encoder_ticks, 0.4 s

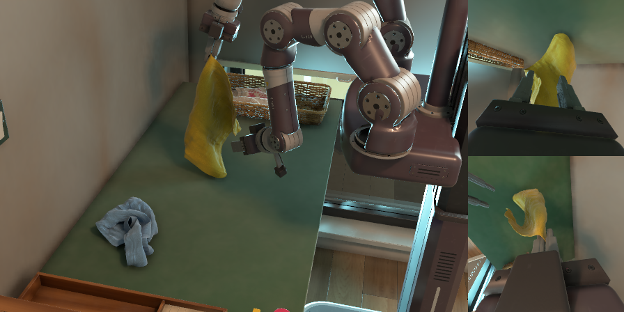R joints -6 19 20 89 0 37 -83, 533 -144 1121, 27 2 -96, 96 -3 27, 6. L joints -24 40 49 104 -19 -70 -5, 408 -45 921, 59 -61 -53, 72 69 0, 47. Torso joints 800. Base. Camera 126 1312 1744, 19 -83 -53, -97 -24 2
1985,2261,2277,3060,2046,2464,1108,6,1770,2505,2606,3226,1829,1251,1989,47,800,0,0,2048

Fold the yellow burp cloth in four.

1985,2260,2277,3060,2046,2465,1109,3,1862,2501,2552,3207,1594,1334,1998,44,800,0,0,2048
